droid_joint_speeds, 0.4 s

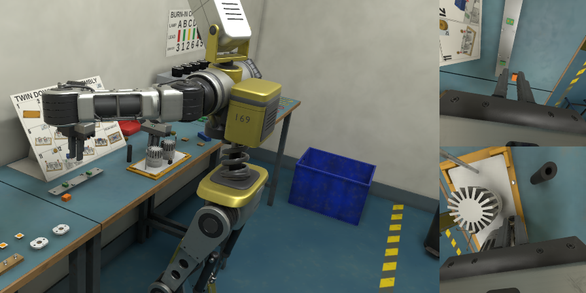R joints 46 45 -69 117 -119 84 -23, 352 -132 39, 1 16 -99, 100 -2 1, 9. L joints 87 51 -98 108 -95 81 -33, 421 210 124, 0 0 -100, -100 3 0, 17. Torso joints 440. Base. Camera -421 1151 713, 33 -86 -38, -90 -41 13

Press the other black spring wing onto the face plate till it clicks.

[-0.01, 0.02, 0.00, 0.01, 0.01, -0.01, -0.01, 1.00, 0.00, 0.00, 0.00, 0.00, 0.00, 0.00, 0.00, 0.84, 0.000, 0.000, 0.000, 0.000]
